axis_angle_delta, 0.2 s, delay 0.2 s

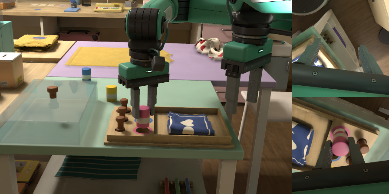R 569 -28 75, 0 0 -100, 91 42 0, 31. L 387 129 160, 0 0 -100, 73 68 0, 74. Base. Camera 640 801 424, -9 -93 -35, -100 8 2

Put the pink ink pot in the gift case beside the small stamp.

right position: 0.0 -0.1 -2.0; rotation: 0.19 -0.96 -0.19 0.1; gripper: 2.1
left position: 0.0 0.0 0.0; rotation: 0.99 0.08 0.09 0.1
base: 0.0 0.0 0.0
